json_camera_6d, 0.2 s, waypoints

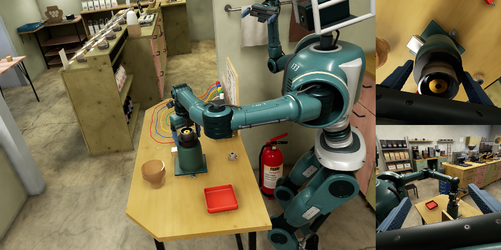R 298 -468 1259, -52 55 -66, -86 -35 38, 110. L -1 55 1195, 12 85 51, 87 -34 36, 92. Base. Camera 798, -12 -85 -51
{"right": {"position": [0.298, -0.468, 1.259], "rotation": [0.022, -0.760, -0.650, -0.857, -0.349, 0.380], "gripper": 0.110}, "left": {"position": [-0.001, 0.055, 1.195], "rotation": [-0.479, -0.396, 0.784, 0.870, -0.337, 0.361], "gripper": 0.092}, "base": [0.000, 0.000, 0.000]}

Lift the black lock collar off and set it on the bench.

{"right": {"position": [0.298, -0.468, 1.259], "rotation": [0.022, -0.760, -0.650, -0.857, -0.349, 0.380], "gripper": 0.110}, "left": {"position": [-0.001, 0.055, 1.195], "rotation": [-0.478, -0.396, 0.784, 0.870, -0.336, 0.361], "gripper": 0.052}, "base": [0.000, 0.000, 0.000]}
